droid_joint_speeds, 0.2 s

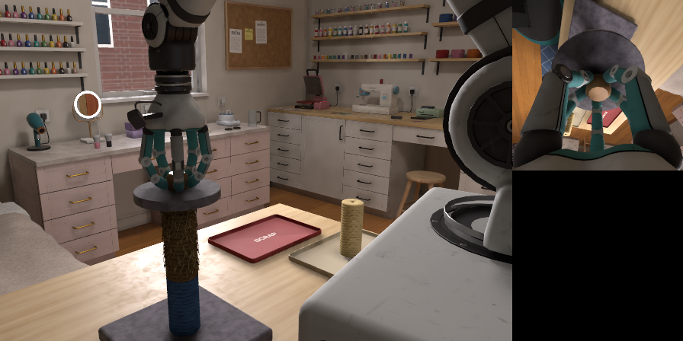R joints 7 22 106 1 52 34, 558 -42 322, 1 -1 -100, 75 -67 1, 29, tips 0 -24 146, 24 -6 146, 12 20 146, -13 16 146, -20 -6 146. Torso joints 803. Camera 22 453 519, 58 -78 -25, -80 -60 -1

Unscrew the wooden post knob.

[0.01, -0.02, 0.02, 0.03, -0.03, -1.97, 0.91, 0.000, 0.000, 0.000, 0.000, 0.000, 0.000, 0.000, 0.000, 0.000, 0.000, 0.000, 0.000, 0.000, 0.000, 0.000, 0.000]
